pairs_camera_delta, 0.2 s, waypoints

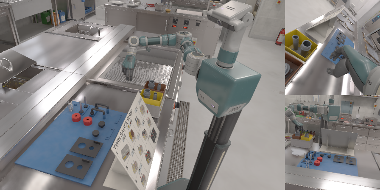R -77 -116 1354, -6 82 57, -21 55 -81, 34, tips 15 22 125, 24 71 126, 6 71 125, -10 40 66, -21 39 60. Base. Camera 892, 8 -82 -57

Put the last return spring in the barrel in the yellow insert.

position x=-49 y=+6 z=-15 rotation rx=-0.8 ry=+7.8 rz=+6.2 grip=-1 thumb thumb_x=+0 thumb_y=+0 thumb_z=+0 index index_x=+0 index_y=+1 index_z=+0 middle middle_x=+0 middle_y=+0 middle_z=+0 ring ring_x=+0 ring_y=+0 ring_z=+0 little little_x=+0 little_y=+0 little_z=+0 | base forward=+0 left=+0 turn_left=+0.0
